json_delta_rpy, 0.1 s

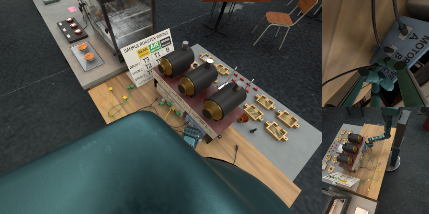R 376 176 43, 66 9 -74, 74 10 67, 23, tips 0 29 106, 13 8 153, -14 8 153. Base. Head 61 60. Camera 62 58 852, 24 43 -87, 87 -49 0

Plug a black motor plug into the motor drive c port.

{"arm": {"grip": 0.23, "thumb": {"thumb_x": 0.0, "thumb_y": -0.1, "thumb_z": -1.2}, "index": {"index_x": 1.8, "index_y": 1.3, "index_z": 0.0}, "middle": {"middle_x": -1.4, "middle_y": 1.3, "middle_z": -0.2}}}
